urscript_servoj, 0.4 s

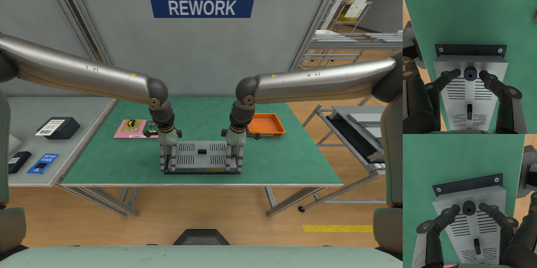R joints 110 30 -115 111 -70 11 -5, 486 -137 71, -1 0 -100, -100 10 1, 34, tips 0 -27 144, 23 102 129, 0 25 147, -23 102 129. L joints 119 25 -127 112 -58 16 -11, 487 128 71, -1 -1 -100, 100 -6 -1, 33, tips 0 26 145, 23 -99 133, 0 -25 147, -23 -102 129. Torso joints 656. Base. Head 0 48. Camera 134 0 580, 67 0 -75, 0 -100 0
servoj([1.9269, 0.5193, -2.0053, 1.9361, -1.2294, 0.2003, -0.0920]) # right
rq_move(186) # right
set_thumb([0.000, -0.027, 0.144]) # right
set_index([0.023, 0.102, 0.129]) # right
set_middle([0.000, 0.025, 0.147]) # right
set_ring([-0.023, 0.102, 0.129]) # right
servoj([2.0815, 0.4319, -2.2190, 1.9540, -1.0077, 0.2848, -0.1837]) # left
rq_move(188) # left
set_thumb([0.000, 0.026, 0.145]) # left
set_index([0.023, -0.099, 0.133]) # left
set_middle([0.000, -0.025, 0.147]) # left
set_ring([-0.023, -0.102, 0.129]) # left
set_torso([0.656])
set_base([0.000, 0.000, 0.0000])
set_head([0.0003, 0.8381])

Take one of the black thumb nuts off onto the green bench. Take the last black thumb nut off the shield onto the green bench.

servoj([1.9263, 0.5146, -2.0048, 1.9305, -1.2335, 0.2043, 0.8187]) # right
servoj([2.0842, 0.4316, -2.2246, 1.9536, -1.0025, 0.2876, -1.1287]) # left
rq_move(189) # left
set_index([0.023, -0.103, 0.129]) # left
set_middle([0.000, -0.024, 0.147]) # left
set_ring([-0.023, -0.102, 0.130]) # left
set_base([0.000, 0.000, 0.0004])
